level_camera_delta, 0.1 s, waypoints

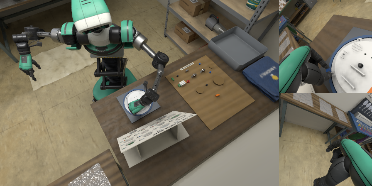R -690 857 651, 0 100 0, 2 0 -100, 55, tips 15 -1 125, 15 94 125, 6 43 74, -10 40 66, -22 39 60. L -59 1009 451, 0 100 1, 98 0 18, 0, tips 15 -35 125, 16 -57 127, 7 -44 65, -11 -42 57, -22 -41 52. Base. Camera 1870, -3 87 50, 100 3 0

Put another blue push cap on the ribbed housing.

R501500500501501499499t500500500i500500501m500500500r500500500l500500500 L500499500500500500499t501489497i502511497m500500500r500500500l501501501 B500500500
